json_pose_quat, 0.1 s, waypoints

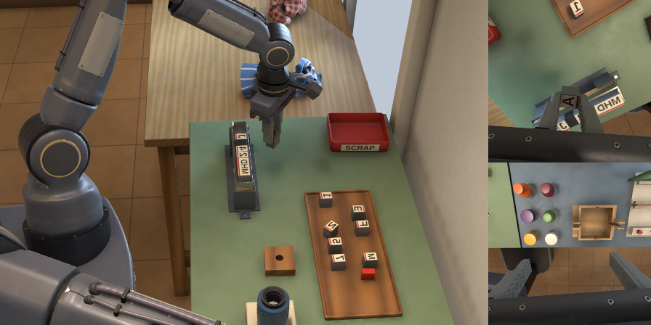R 346 -460 1127, 0 0 -100, 0 -100 0, 110. L 485 341 931, 0 0 -100, -63 -78 0, 25. Base. Camera 271 -749 1912, 10 71 -69, 99 -14 0
{"right": {"position": [0.346, -0.460, 1.127], "rotation": [0.001, -1.000, 0.000, 0.001], "gripper": 0.110}, "left": {"position": [0.485, 0.341, 0.931], "rotation": [0.000, 0.942, -0.335, 0.002], "gripper": 0.025}, "base": [0.000, 0.000, 0.000]}

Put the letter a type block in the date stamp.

{"right": {"position": [0.347, -0.460, 1.127], "rotation": [0.000, -1.000, 0.000, 0.001]}, "left": {"position": [0.455, 0.383, 0.931], "rotation": [0.002, 0.805, -0.593, 0.000], "gripper": 0.020}}
